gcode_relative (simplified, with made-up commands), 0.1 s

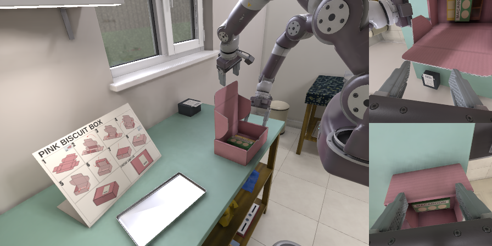R 446 -260 88, 0 43 -90, -100 0 0, 86. L 527 -122 347, 21 -45 -87, 30 88 -38, 70. Base. Camera 115 655 600, 59 -66 -47, -77 -63 -8

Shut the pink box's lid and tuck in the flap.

T1 G91 G1 X0.0 Y0.0 Z0.0 A0.0 B0.0 C0.0 S86.2
T2 G91 G1 X6.3 Y-2.4 Z0.3 A3.9 B-2.5 C-4.8 S76.0
